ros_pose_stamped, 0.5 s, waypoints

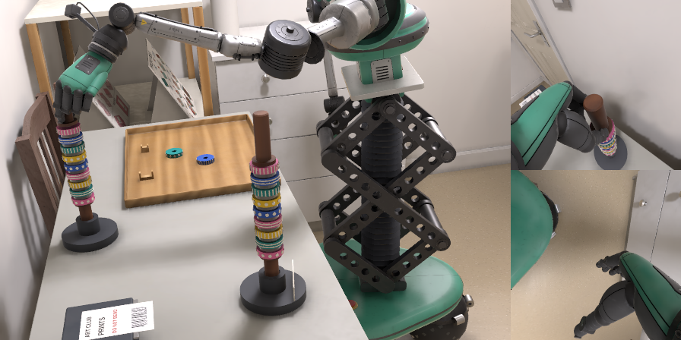R 6 -357 518, -69 16 -70, 60 -42 -68, 96, tips 15 -12 123, 21 106 124, 4 106 125, -13 107 122, -28 104 102. L 681 537 1049, 41 -15 -90, -34 -94 0, 11, tips 17 -27 124, 16 -60 125, 7 -45 63, -10 -43 56, -22 -41 51. Base. Camera 243 1763 1460, 5 -91 -41, -100 -2 -7
right_pose: {position: {x: 0.0065, y: -0.3573, z: 0.5178}, orientation: {x: -0.794, y: -0.470, z: 0.279, w: 0.266}}
right_gripper: {position: 0.0960}
right_thumb: {thumb_x: 0.0150, thumb_y: -0.0121, thumb_z: 0.1231}
right_index: {index_x: 0.0211, index_y: 0.1057, index_z: 0.1242}
right_middle: {middle_x: 0.0040, middle_y: 0.1063, middle_z: 0.1253}
right_ring: {ring_x: -0.0125, ring_y: 0.1067, ring_z: 0.1216}
right_little: {little_x: -0.0281, little_y: 0.1044, little_z: 0.1022}
left_pose: {position: {x: 0.6806, y: 0.5367, z: 1.0494}, orientation: {x: 0.961, y: -0.168, z: 0.217, w: 0.038}}
left_gripper: {position: 0.0111}
left_thumb: {thumb_x: 0.0166, thumb_y: -0.0266, thumb_z: 0.1242}
left_index: {index_x: 0.0161, index_y: -0.0602, index_z: 0.1254}
left_middle: {middle_x: 0.0067, middle_y: -0.0451, middle_z: 0.0629}
left_ring: {ring_x: -0.0098, ring_y: -0.0430, ring_z: 0.0558}
left_little: {little_x: -0.0217, little_y: -0.0412, little_z: 0.0508}
base: {forward: 0.0000, left: 0.0000, turn_left: 0.000}

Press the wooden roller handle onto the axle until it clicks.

right_pose: {position: {x: 0.0071, y: -0.3570, z: 0.5182}, orientation: {x: -0.794, y: -0.469, z: 0.280, w: 0.266}}
right_thumb: {thumb_x: 0.0149, thumb_y: -0.0120, thumb_z: 0.1231}
right_index: {index_x: 0.0211, index_y: 0.1056, index_z: 0.1243}
right_ring: {ring_x: -0.0126, ring_y: 0.1067, ring_z: 0.1216}
left_pose: {position: {x: 0.6812, y: 0.5372, z: 1.0269}, orientation: {x: 0.962, y: -0.168, z: 0.212, w: 0.039}}
left_gripper: {position: 0.0000}
left_thumb: {thumb_x: 0.0192, thumb_y: -0.0608, thumb_z: 0.1103}
left_index: {index_x: 0.0219, index_y: -0.0277, index_z: 0.1087}
left_middle: {middle_x: 0.0067, middle_y: -0.0445, middle_z: 0.0631}
left_ring: {ring_x: -0.0102, ring_y: -0.0424, ring_z: 0.0560}
left_little: {little_x: -0.0214, little_y: -0.0412, little_z: 0.0507}
base: {forward: -0.0001, left: 0.0000, turn_left: 0.000}
